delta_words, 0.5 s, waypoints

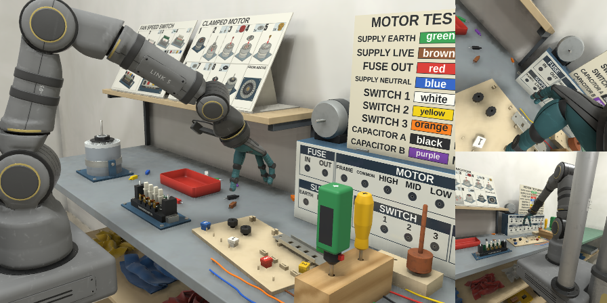R 51 289 919, 1 100 0, 81 0 59, 81, tips 13 -10 103, 20 89 104, 5 88 105. Base. Camera 442, 0 23 97, 100 0 0

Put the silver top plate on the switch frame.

R right 25 down 11 near 12 cw 1 tipleft 1 close 31t500520501i500482501m500482500 B500500500
